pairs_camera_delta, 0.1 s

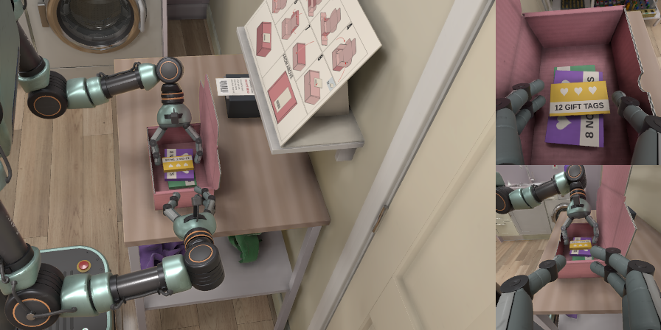R -137 72 1239, -23 -53 82, 97 -9 21, 31, tips 0 -25 146, 12 23 147, -12 23 147. L -188 -18 1457, 6 98 19, -99 8 -9, 88, tips 0 53 146, 12 -52 147, -12 -52 147. Base. Camera 1967, 10 -64 -76

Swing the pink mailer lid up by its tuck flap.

R: position x=+7 y=-21 z=-18 rotation rx=+0.5 ry=-0.1 rz=+0.2 grip=-10 thumb thumb_x=+0 thumb_y=+5 thumb_z=+0 index index_x=+0 index_y=-5 index_z=+0 middle middle_x=+0 middle_y=-5 middle_z=+0 | L: position x=-9 y=-55 z=-11 rotation rx=-0.8 ry=-0.4 rz=-0.1 grip=-11 thumb thumb_x=+0 thumb_y=-10 thumb_z=+0 index index_x=+0 index_y=+7 index_z=+0 middle middle_x=+0 middle_y=+7 middle_z=+0 | base forward=+0 left=+0 turn_left=+0.0
